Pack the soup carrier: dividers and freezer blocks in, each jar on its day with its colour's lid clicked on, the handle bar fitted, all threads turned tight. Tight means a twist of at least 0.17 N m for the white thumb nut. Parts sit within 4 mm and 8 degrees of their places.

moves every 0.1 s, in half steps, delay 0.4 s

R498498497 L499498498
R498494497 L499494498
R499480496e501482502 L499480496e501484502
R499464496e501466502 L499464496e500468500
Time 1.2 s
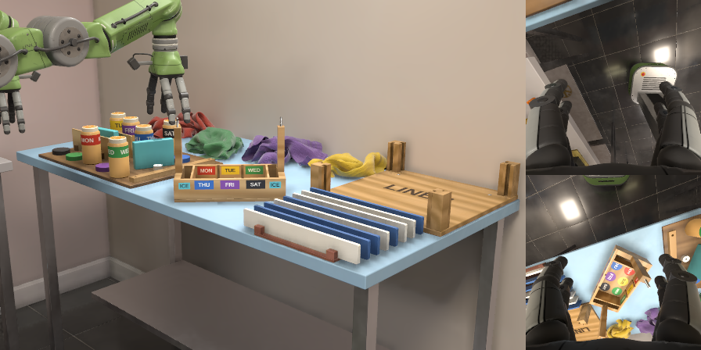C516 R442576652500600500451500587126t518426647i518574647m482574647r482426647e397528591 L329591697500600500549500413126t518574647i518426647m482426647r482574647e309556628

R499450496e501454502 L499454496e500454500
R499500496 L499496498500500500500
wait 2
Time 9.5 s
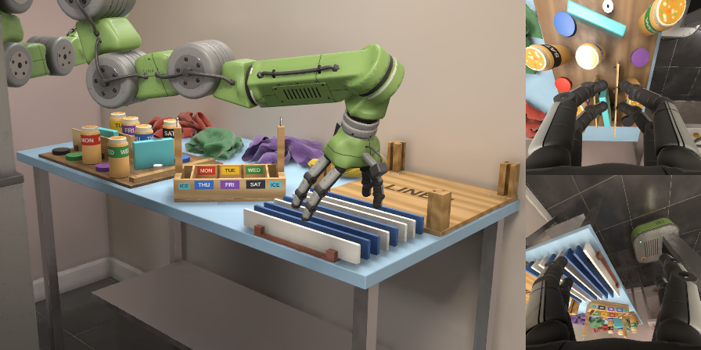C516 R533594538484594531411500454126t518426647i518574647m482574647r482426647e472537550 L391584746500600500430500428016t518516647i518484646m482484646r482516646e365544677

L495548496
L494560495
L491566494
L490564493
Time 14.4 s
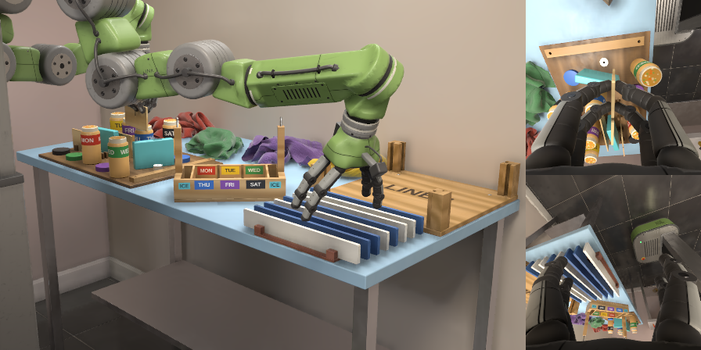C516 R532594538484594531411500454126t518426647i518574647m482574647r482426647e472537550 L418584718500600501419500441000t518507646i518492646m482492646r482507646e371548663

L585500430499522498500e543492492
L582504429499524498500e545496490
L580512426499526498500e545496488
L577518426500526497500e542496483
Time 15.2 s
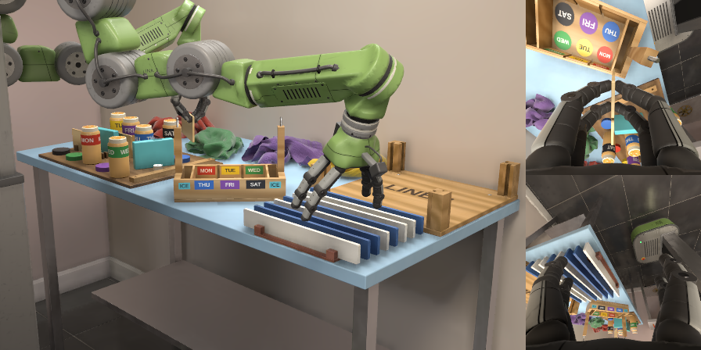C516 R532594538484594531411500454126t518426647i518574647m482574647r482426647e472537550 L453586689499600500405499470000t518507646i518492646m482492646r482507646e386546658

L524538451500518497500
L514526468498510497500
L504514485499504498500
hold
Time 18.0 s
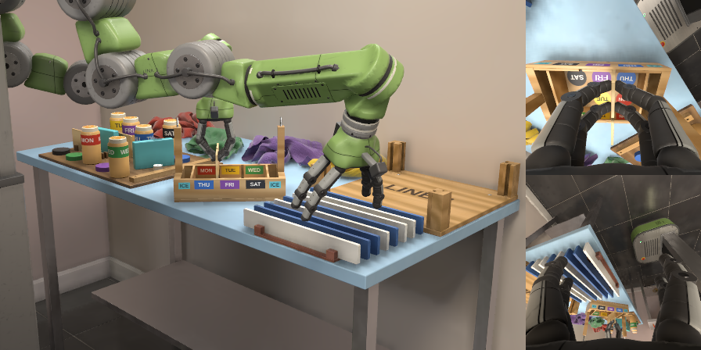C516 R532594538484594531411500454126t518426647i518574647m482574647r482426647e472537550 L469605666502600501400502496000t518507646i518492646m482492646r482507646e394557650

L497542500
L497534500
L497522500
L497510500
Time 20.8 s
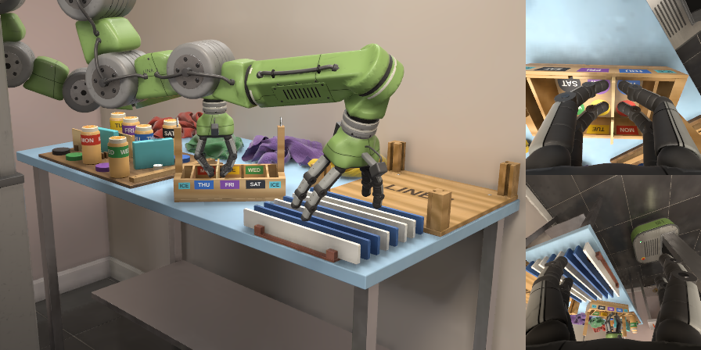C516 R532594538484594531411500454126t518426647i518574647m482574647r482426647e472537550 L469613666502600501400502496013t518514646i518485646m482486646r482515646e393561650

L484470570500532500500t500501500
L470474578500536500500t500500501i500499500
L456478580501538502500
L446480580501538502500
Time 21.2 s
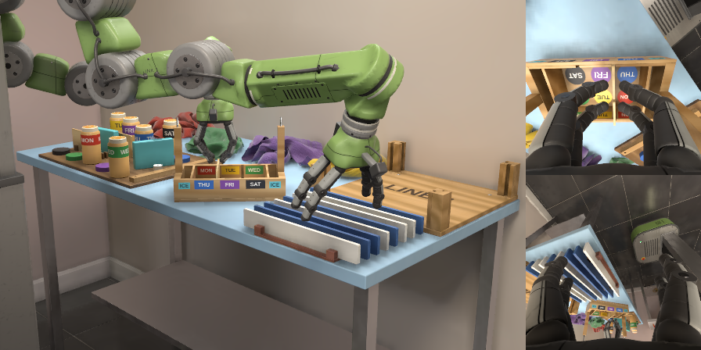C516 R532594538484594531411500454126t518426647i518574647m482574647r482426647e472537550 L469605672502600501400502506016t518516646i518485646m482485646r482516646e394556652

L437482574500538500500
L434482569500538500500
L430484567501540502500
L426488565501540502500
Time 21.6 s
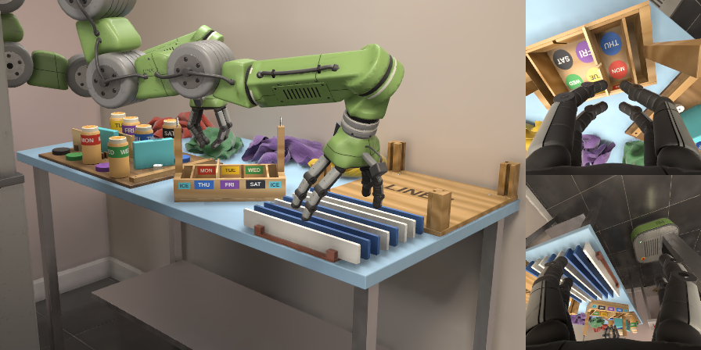C516 R532594538484594531411500454126t518426647i518574647m482574647r482426647e472537550 L462600687502600500405502530017t518516647i518484646m482484646r482517646e392553657

L423488564501538502500
L423490564501538502500
L422490563501538502500
L422490563501538502500
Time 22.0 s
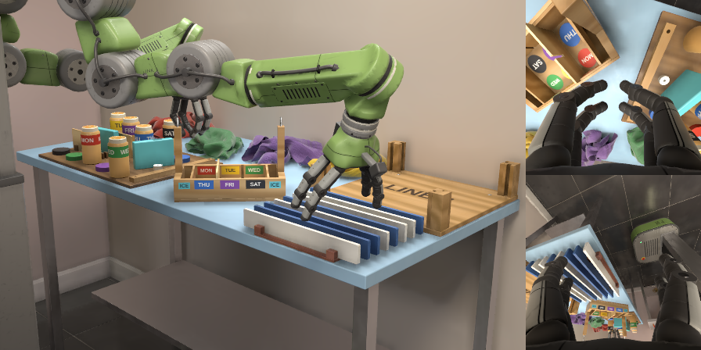C516 R532594538484594531411500454126t518426647i518574647m482574647r482426647e472536550 L448597703502600500418502557017t518516647i518484646m482484646r482517646e385551661

L422492563501540502500
L424492562501540502500e478498518
L422492560501538502500e481498521
L422492563501538502500e480496524
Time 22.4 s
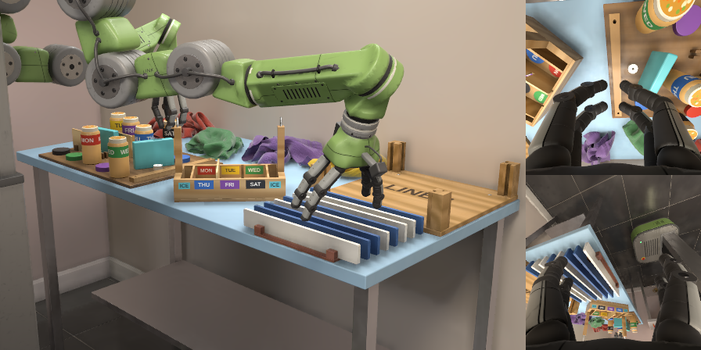C516 R532594538484594531411500454126t518426647i518574647m482574647r482426647e472537550 L430594718502600499440502580017t518516647i518484646m482484646r482517646e375548665

L422494563501538502500e481494526
L421498561501538502500e482494527
L421498561501540502500
L421500561500540500500
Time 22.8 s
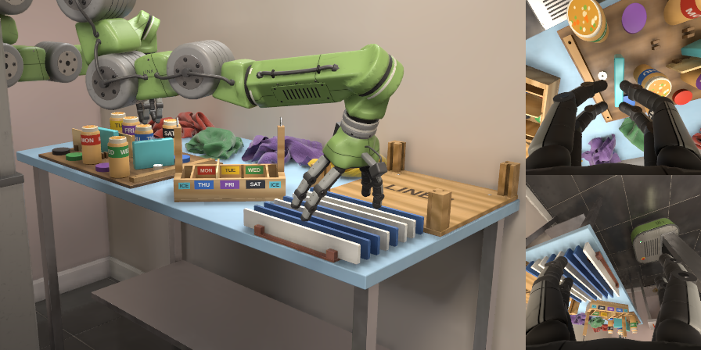C516 R532594538484594531411500454126t518426647i518574647m482574647r482426647e472537550 L413593732501600499465501594017t518516647i518484646m482484646r482517646e371546669

L421502561502538499500
L422504560503538500500
L421508558501538502500
L422508560501538502500
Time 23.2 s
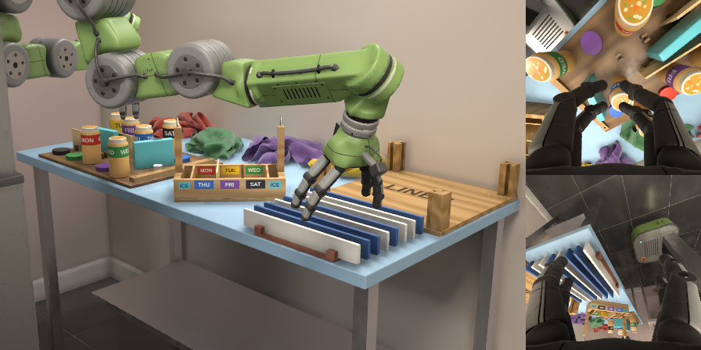C516 R532594538484594531411500454126t518426647i518574647m482574647r482426647e472537550 L398593744501600499490501600017t518516647i518484646m482484646r482517646e368545674

L422512560503538500500
L426516558503540500500
L426520558503540500500
Re500498500 L427524556503538500500e475500547
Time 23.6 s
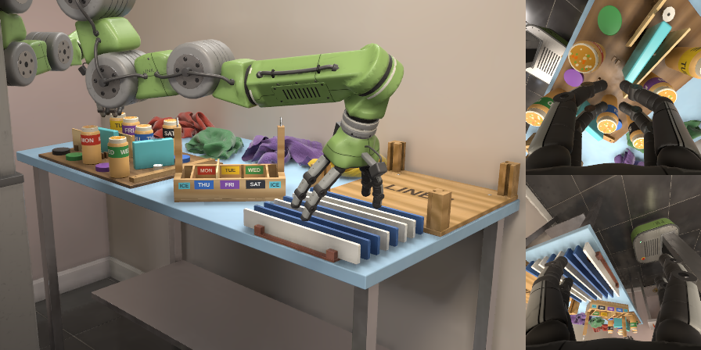C516 R532594538484594531411500454126t518426647i518574647m482574647r482426647e472537550 L380594758500600499522501597017t518516647i518484646m482484646r482517646e362541685

L431528554503536500500
L435532551502536499500
L447528543503530500500
L462524529503522500500
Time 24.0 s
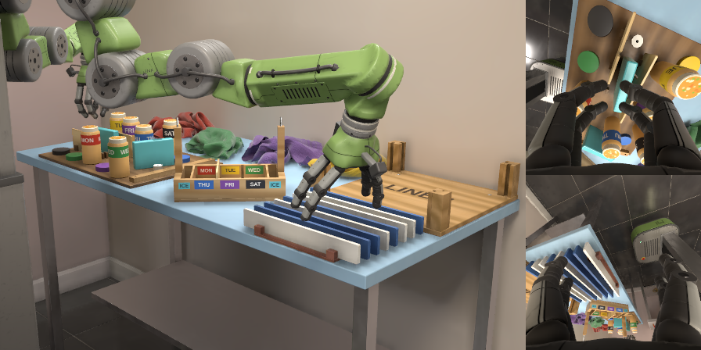C516 R532594538484594531411500454126t518426647i518574647m482574647r482426647e472536550 L364599771500600499550501587017t518516647i518484646m482484646r482517646e357539695

L477516516503514500500
hold
hold
Le501514502
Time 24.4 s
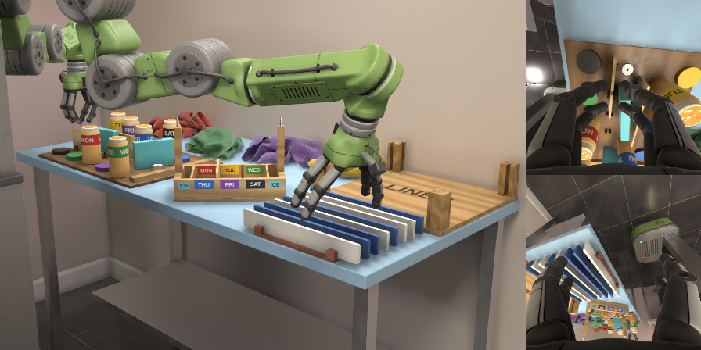C516 R532594538484594531411500454126t518426647i518574647m482574647r482426647e472536550 L352605780500600499568500574017t518516647i518484646m482484646r482517646e352538704

L500500500500500500500
hold
hold
L496510498
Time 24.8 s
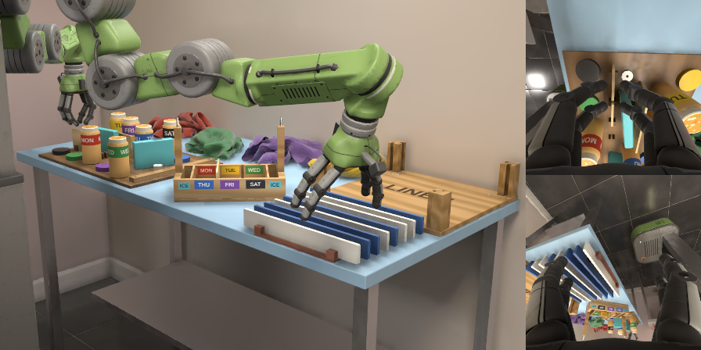C516 R532594538484594531411500454126t518426647i518574647m482574647r482426647e472536550 L351606781500600500570500572017t518516647i518484646m482484646r482517646e351538704

L496520498
L496528498
L497530500
L497528500
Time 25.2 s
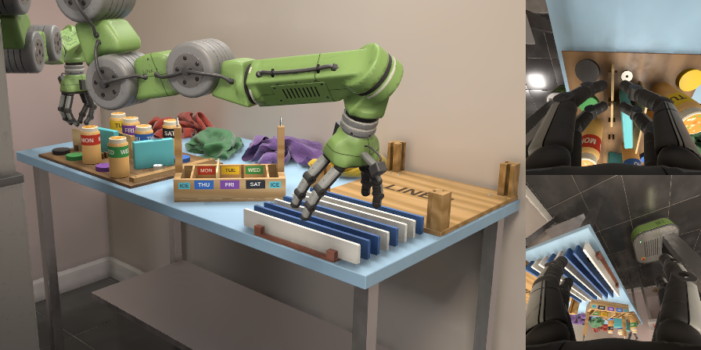C516 R532594538484594531411500454126t518426647i518574647m482574647r482426647e472536550 L351607782500600500570500572017t518516647i518484646m482484646r482517646e351539705

L499520498
L499510498
hold
hold
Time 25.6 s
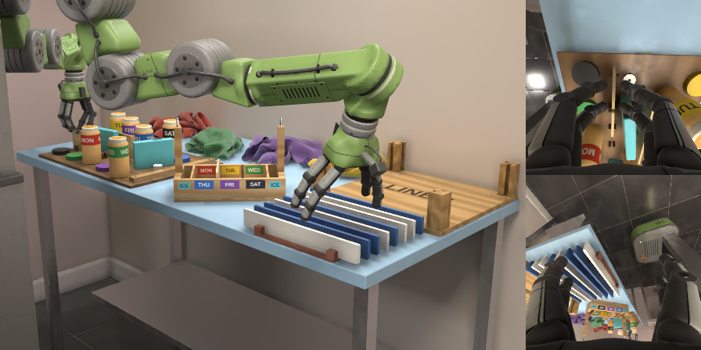C516 R532594538484594531411500454126t518426647i518574647m482574647r482426647e472536550 L351613781500600500570500572017t518516647i518484646m482484646r482517646e351542705

Lt500497500i500502500m500502500r500498500
Lt500494500i500505500m500504500r500496500
hold
Lt500494500i500505500m500504500r500496500
L499500498t500494500i500505500m500504500r500496500
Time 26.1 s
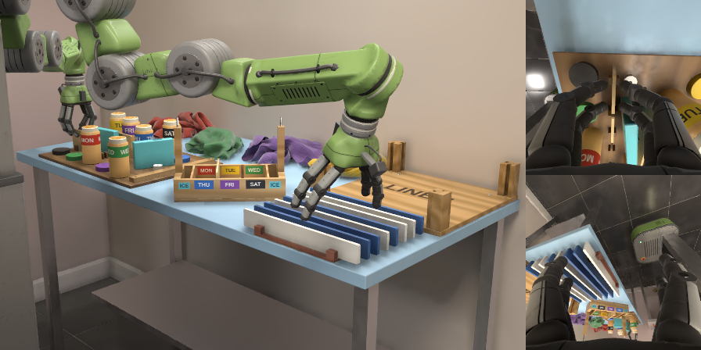C516 R532594538484594531411500454126t518426647i518574647m482574647r482426647e472536550 L351615781500600500570500572016t518516647i518484646m482484646r482517646e351543705

Lt500495500i500505500m500504500r500496500
Lt500499500i500501500m500504500r500496500
Li500500499m500500501r500496500
Lm500499500r500496500
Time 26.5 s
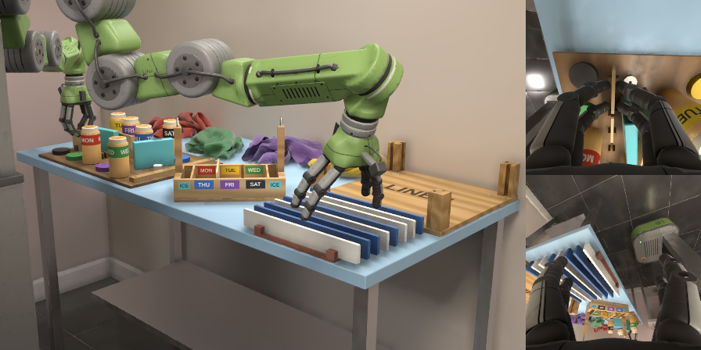C516 R532594538484594531411500454126t518426647i518574647m482574647r482426647e472536550 L351615781500600500570500572005t518509647i518489647m482488646r482513646e351543705

Lt500495498i500506498m500505498r500497499
Lt500488495i500516494m500516493r500488494
Lt500483491i500525488m500525487r500479488
Lt500481490i500527486m500527485r500476486
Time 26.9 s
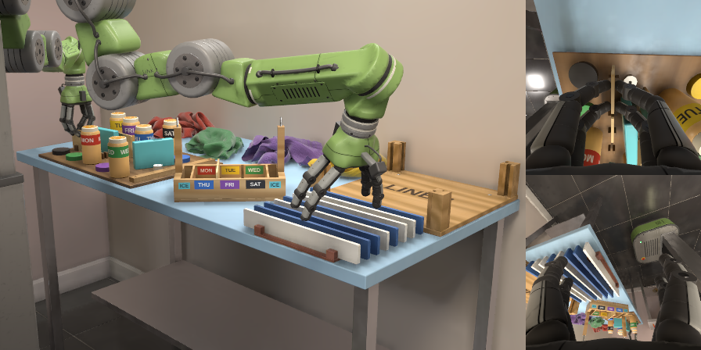C516 R532594538484594531411500454126t518426647i518574647m482574647r482426647e472536550 L351615781500600500570500572003t518508647i518489647m482490647r482509647e351543705

Li500526486m500525486
Lr500477487
Li500525486
hold
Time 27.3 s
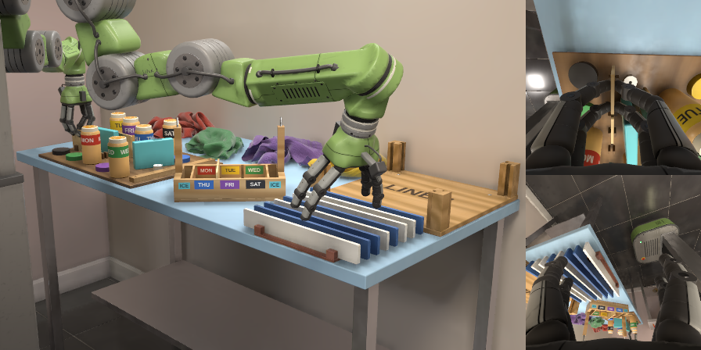C516 R532594538484594531411500454126t518426647i518574647m482574647r482426647e472536550 L351615781500600500570500572000t518506647i518491646m482492646r482507646e351543705

L499496498
L499482498
L499466498
L498446497
L497434492
L500436483
L506444471
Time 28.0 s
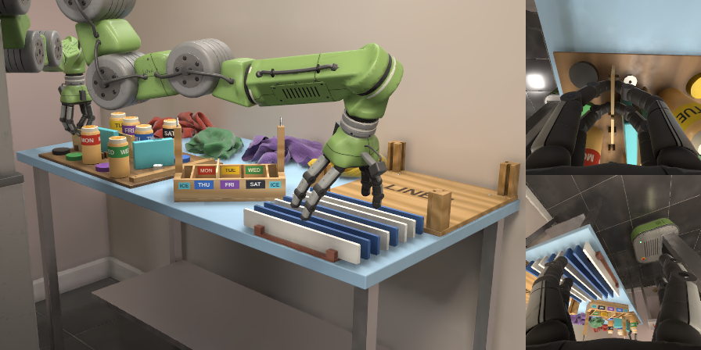C516 R532594538484594531411500454126t518426647i518574647m482574647r482426647e472536550 L351614781500600500570500572000t518506647i518491646m482492646r482507646e351542705

L527452461
L549454458
L570458453497502500500
L585464447497504500500
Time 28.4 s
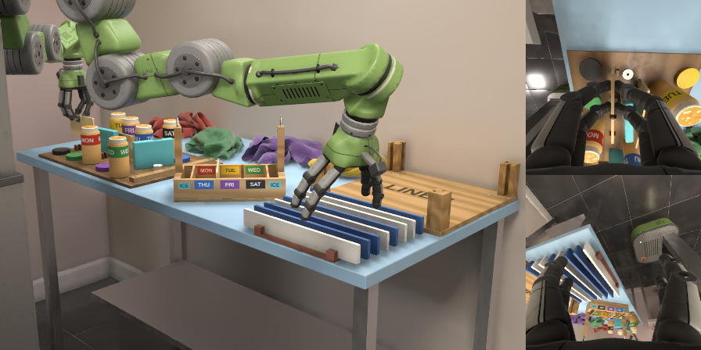C516 R532594538484594531411500454126t518426647i518574647m482574647r482426647e472536550 L351600779500600500570500572000t518506647i518491646m482492646r482507646e352538701

L590470441500508500500
L590476436500510500500
L589480435497510500500
L587482433497512500500
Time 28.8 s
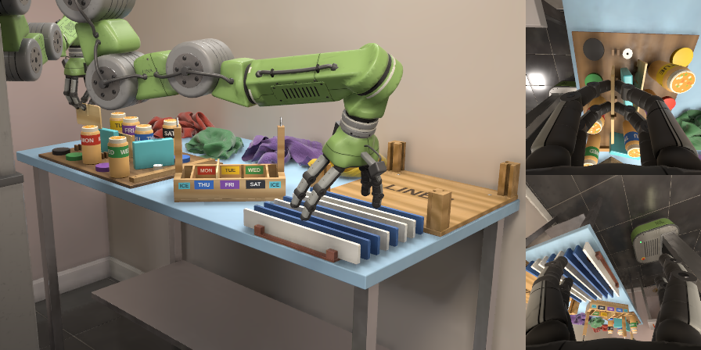C516 R532594538484594531411500454126t518426647i518574647m482574647r482426647e472536550 L363590770500600500570500571000t518506647i518491646m482492646r482507646e357537692

L587486433497514500500
L587488433497514500500
L587492433499516498500
L587494433499516498500
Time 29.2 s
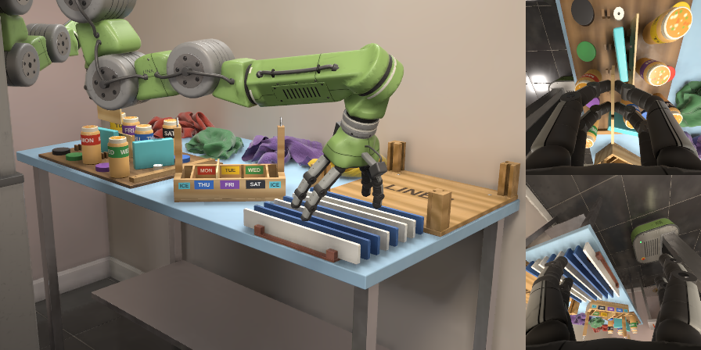C516 R532594538484594531411500454126t518426647i518574647m482574647r482426647e472536550 L380585758500600501574500567000t518506647i518491646m482492646r482507646e362537684

L589496435499516498500
L589498435499518498500
L587500436499518498500
L587506436497518500500
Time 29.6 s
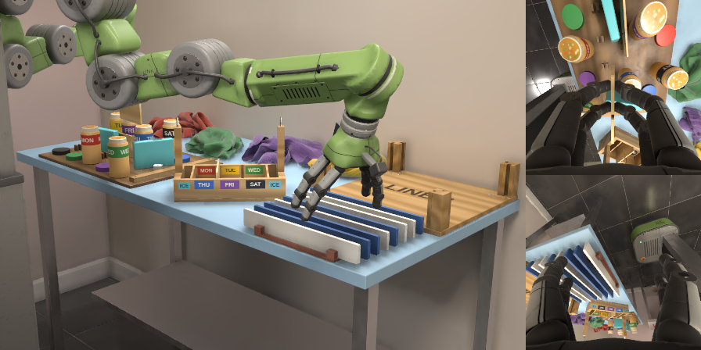C516 R532594538484594531411500454126t518426647i518574647m482574647r482426647e472536550 L402583742500600501582500557000t518506647i518491646m482492646r482507646e369537673

L587508436499518498500
L587510436499518498500
L587512436499518498500
L587514436499518498500
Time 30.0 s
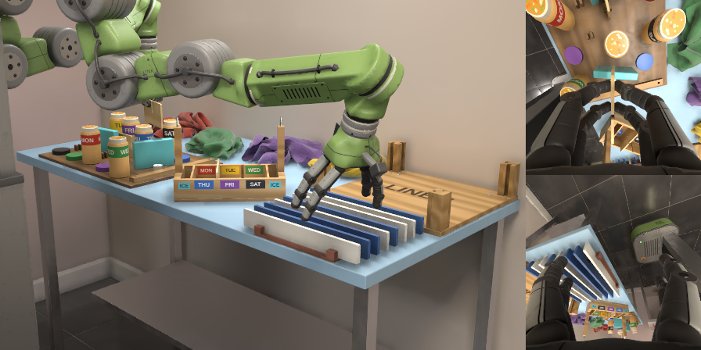C516 R532594538484594531411500454126t518426647i518574647m482574647r482426647e472536550 L419582729500600501588500547000t518506647i518491646m482492646r482507646e374538670

L585516437499518498500
L585520437499518498500
L585522437500518497500
L584524438500518497500
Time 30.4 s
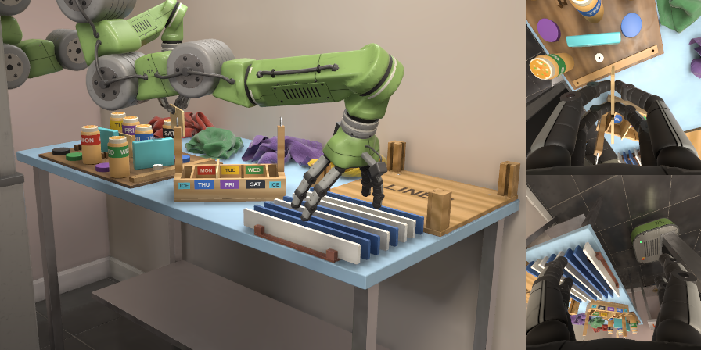C516 R532594538484594531411500454126t518426647i518574647m482574647r482426647e472536550 L442585713499600500594501533000t518506647i518491646m482492646r482507646e385540666

L583528441500516497500
L582530442500516497500
L575530447500516497500
L567528453499514498500
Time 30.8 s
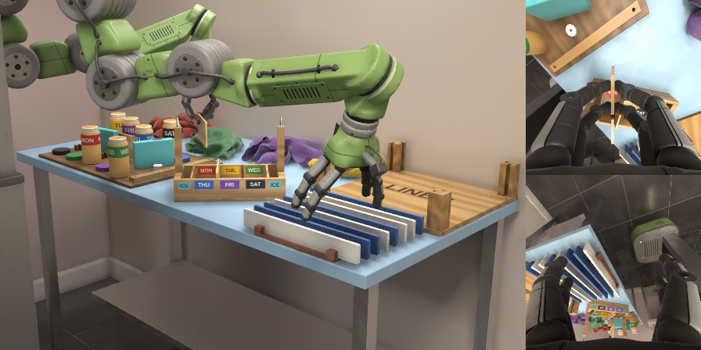C516 R532594538484594531411500454126t518426647i518574647m482574647r482426647e472536550 L461590700499600500598501520000t518506647i518491646m482492646r482507646e396542663

L548522464498510497500
L530514476499506496500
L513506491
hold
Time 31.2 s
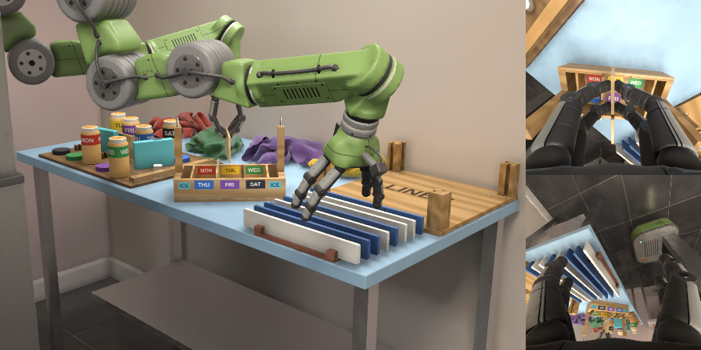C516 R533594538484594531411500454126t518426647i518574647m482574647r482426647e472536550 L478597687499600500600501508000t518506647i518491646m482492646r482507646e408541661

hold
hold
hold
hold
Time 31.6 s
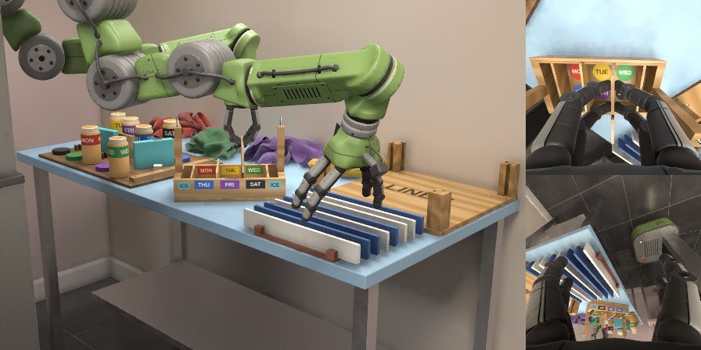C516 R532594538484594531411500454126t518426647i518574647m482574647r482426647e472536550 L485600683500600500600500504000t518506647i518491646m482492646r482507646e411541660

hold
L496498501
hold
hold
hold
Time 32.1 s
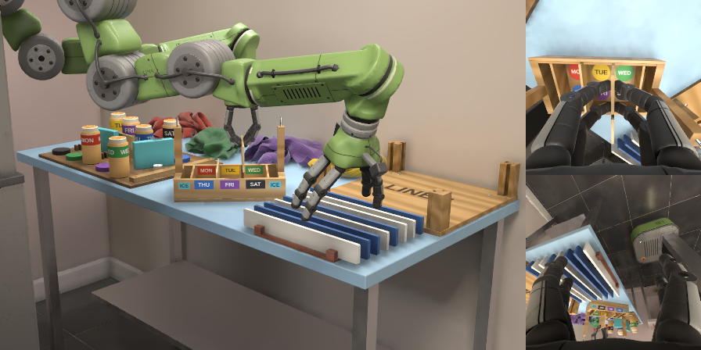C516 R532594538484594531411500454126t518426647i518574647m482574647r482426647e472536550 L485600683500600500600500504000t518506647i518491646m482492646r482507646e411542660

L497498500508502501500
L498500497517504503500
L498504494514504502500
L498506497
L496506498503500500500
L497506500
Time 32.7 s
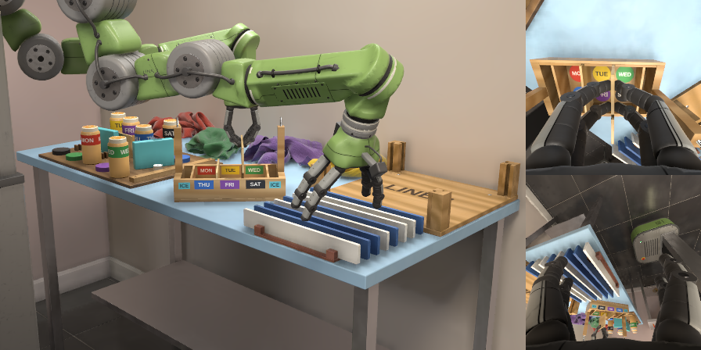C516 R532594538484594531411500454126t518426647i518574647m482574647r482426647e472536550 L485600683499600504600501503000t518506647i518491646m482492646r482507646e411542659

L498506497
L497506495499500498500
L495506496497500500500
L496506501494500499500
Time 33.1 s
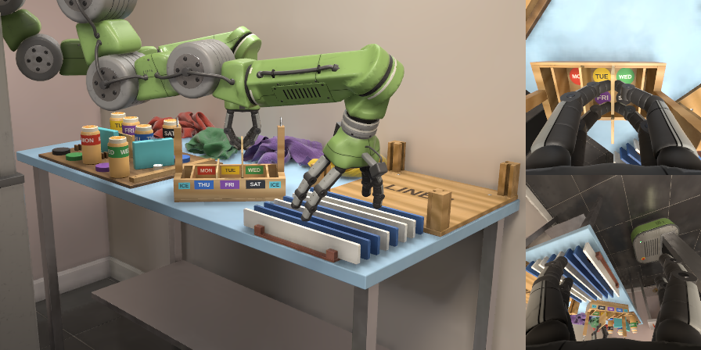C516 R532594538484594531411500454126t518426647i518574647m482574647r482426647e472536550 L485601683498600509600501502000t518506647i518491646m482492646r482507646e411543657

L498504504494500499500
L496504505494500499500
L497504507493500500500
L497504507492500499500
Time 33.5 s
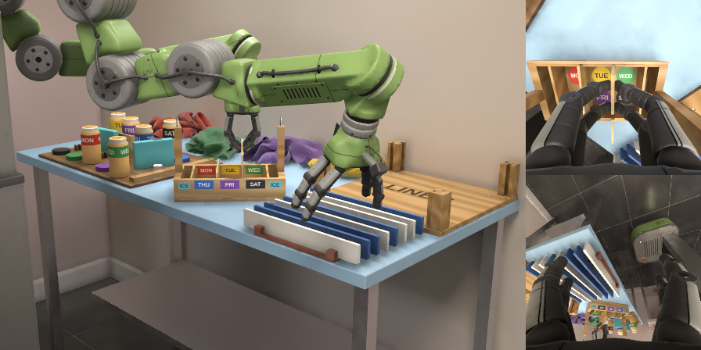C516 R532594538484594531411500454126t518426647i518574647m482574647r482426647e472536550 L485603682499600507600501502000t518506647i518491646m482492646r482507646e411544657

L496502505
hold
hold
L497512500
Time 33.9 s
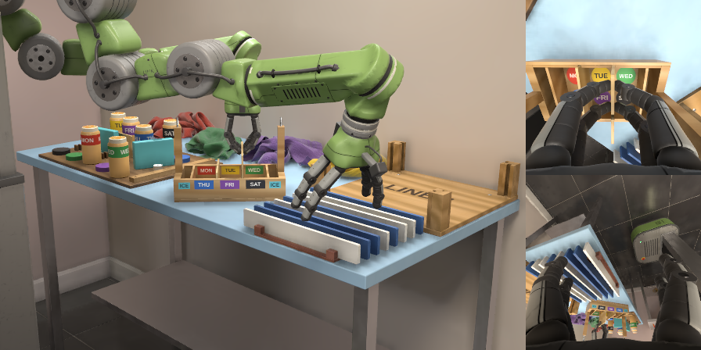C516 R532594538484594531411500454126t518426647i518574647m482574647r482426647e472536550 L485604683499600502600501502000t518506647i518491646m482492646r482507646e411543659

L497526500
L497538500
L497542500
L496536501
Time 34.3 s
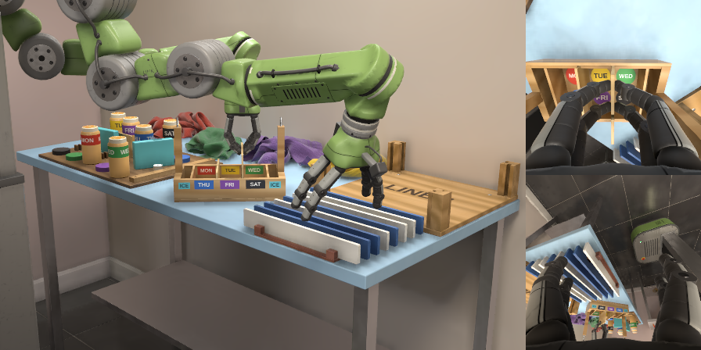C516 R532594538484594531411500454126t518426647i518574647m482574647r482426647e472536550 L485606683499600501600501502000t518506647i518491646m482492646r482507646e411544659

L496522501
L497510500
hold
hold
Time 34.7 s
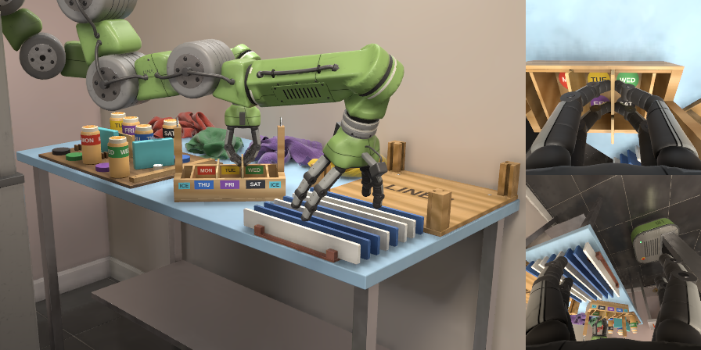C516 R533594538484594531411500454126t518426647i518574647m482574647r482426647e472536550 L485614683499600501600501502000t518506647i518491646m482492646r482507646e411547659

Lt500486493i500519491m500520490r500482490
Lt500495498i500507497m500507497r500494497
Lt500501500i500499500m500499500r500501500
Lt500501500i500499500r500501500
Lt500502500i500498500m500498500r500501500
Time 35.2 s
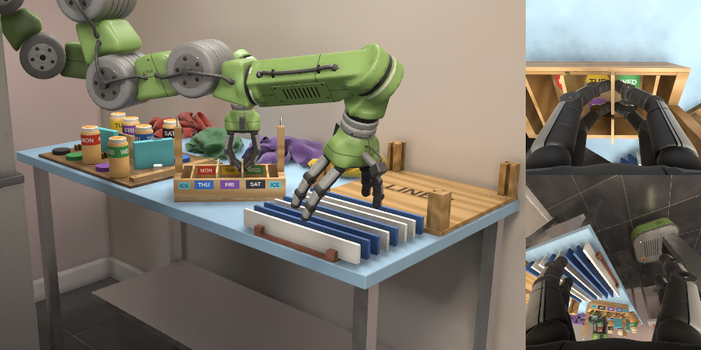C516 R532594538484594531411500454126t518426647i518574647m482574647r482426647e472536550 L485616683499600501600501502000t518506647i518491646m482492646r482507646e411548659

Lt500502500i500498500m500498500r500502500
Lt500507500i500495500m500495500r500506500
Li500495500m500495500r500506500
Li500497500m500497500r500504500
hold
Li500501500
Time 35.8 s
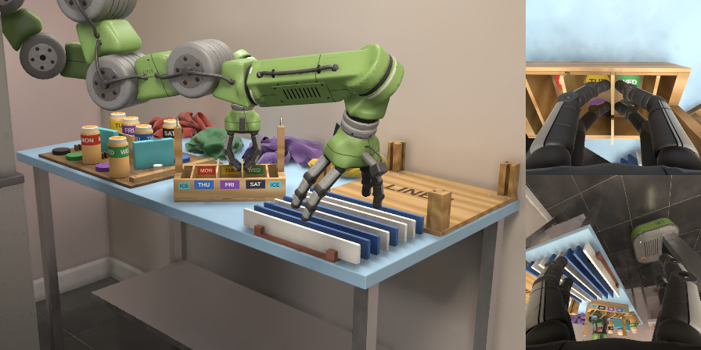C516 R532594538484594531411500454126t518426647i518574647m482574647r482426647e472536550 L485616683499600502600501502005t518509647i518488647m482489646r482510646e411548659

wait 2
L496482501
L496466501
L491458504
L483456510498498501500t500502499i500497500m500497500r500503500
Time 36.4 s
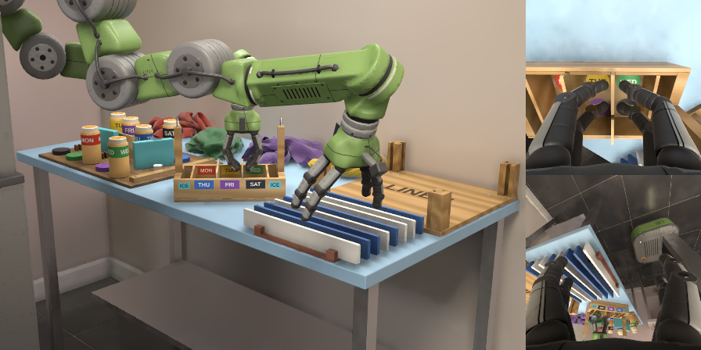C516 R532594538484594531411500454126t518426647i518574647m482574647r482426647e472536550 L485616683499600502600501502014t518515647i518485647m482485646r482515646e411548659

L466460524498494501500t500508499i500492500m500492500r500508500
L447468540498490501500i500491500m500492500r500509501
L429476553498488501500t500506500
L419476562498486501500i500497500m500497500
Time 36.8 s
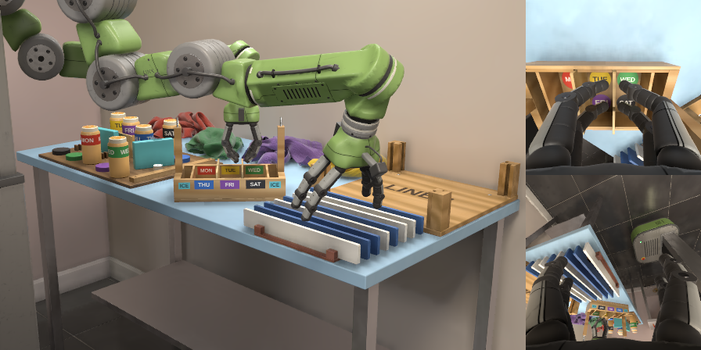C516 R532594538484594531411500454126t518426647i518574647m482574647r482426647e472536550 L484609684500600502600500502014t518515647i518485647m482485646r482515646e410547659

L413478567498482501500r500501500
L411482568497482500500
L413484567498482501500
L413486567498482501500
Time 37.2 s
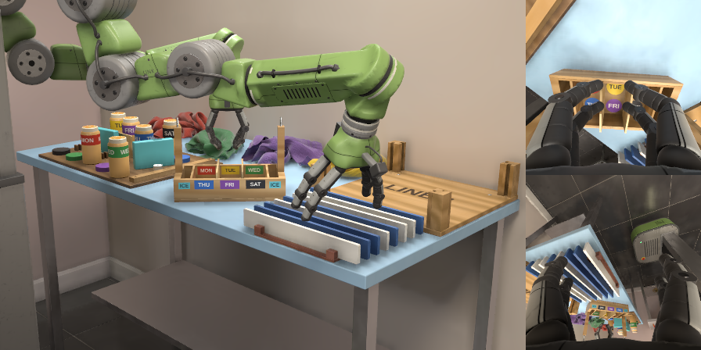C516 R532594538484594531411500454126t518426647i518574647m482574647r482426647e472536550 L472602693499600500600501510030t518523646i518477647m482478646r482523647e403547662

L411488568498480501500
L411488568498480501500
L411488568498480501500
Re503502500 L411488568498482501500e465486520
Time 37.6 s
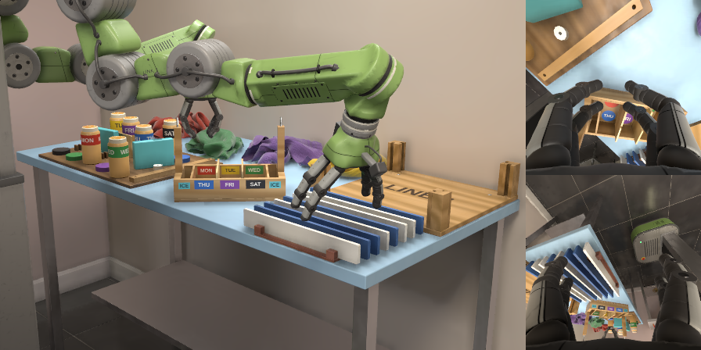C516 R532594538484594531411500454126t518426647i518574647m482574647r482426647e472536550 L454598708500600499597500523031t518523646i518477647m482477646r482523647e391548666

L411490565497482500500
L413492567497480500500
L411496568498480501500
L411494568500482500500
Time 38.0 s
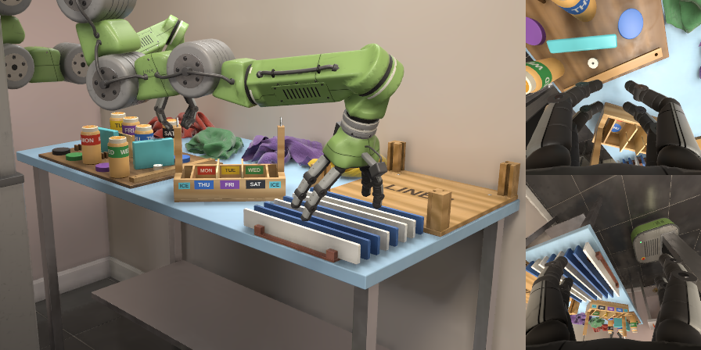C516 R532594538484594531411500454126t518426647i518574647m482574647r482426647e472536550 L433596724501600497592500539031t518523646i518477647m482477646r482523647e380547671

L411498568500480500500
L413502567500480500500
L413506567500480500500
L413508567499482498500
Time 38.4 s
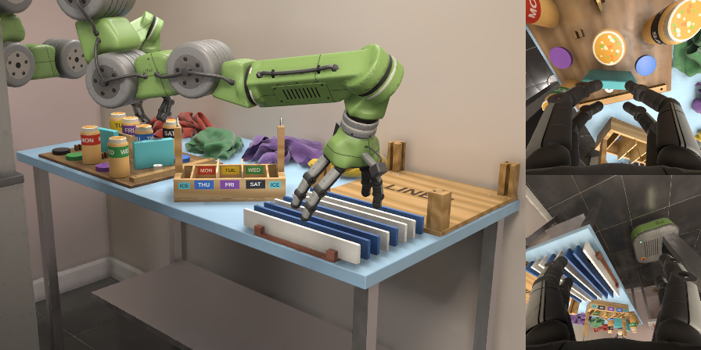C516 R532594538484594531411500454126t518426647i518574647m482574647r482426647e472536550 L414594739502600496586500552031t518523646i518477647m482477646r482523647e373545677

L413512567499482498500
L413514567500480500500
L413516564500480500500
L416518565502482499500
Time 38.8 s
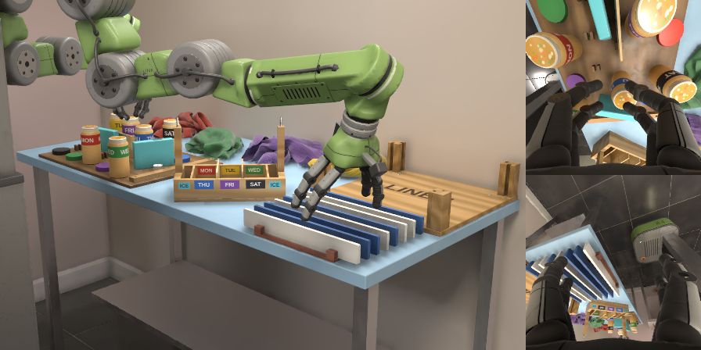C516 R532594538484594531411500454126t518426647i518574647m482574647r482426647e472536550 L395595754504600495577500564031t518523646i518477647m482477646r482523647e367544685

L422518560502482499500
L431516551502484499500
L449512539502488499500
L467508526500494500500
